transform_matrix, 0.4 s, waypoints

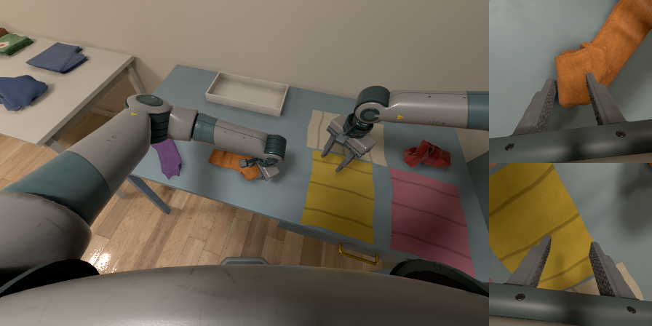R 502 -314 988, 1 0 -100, 84 55 1, 60. L 529 -47 868, 25 15 -96, 83 48 29, 48. Base. Head 0 58. Camera 125 -3 1583, 53 0 -85, 0 -100 0
right matrix: -0.545 0.838 0.006 0.502 0.838 0.545 0.002 -0.314 -0.002 0.006 -1.000 0.988; gripper: 0.060
left matrix: -0.500 0.829 0.251 0.529 0.866 0.478 0.149 -0.047 0.003 0.292 -0.957 0.868; gripper: 0.048
base: 0.000 0.000 0.000
head: 0.000 1.011

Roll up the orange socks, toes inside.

right matrix: -0.545 0.838 0.007 0.503 0.838 0.545 0.002 -0.314 -0.002 0.007 -1.000 0.987
left matrix: -0.483 0.823 0.298 0.525 0.876 0.452 0.170 -0.051 0.005 0.343 -0.939 0.846
head: 0.002 1.011
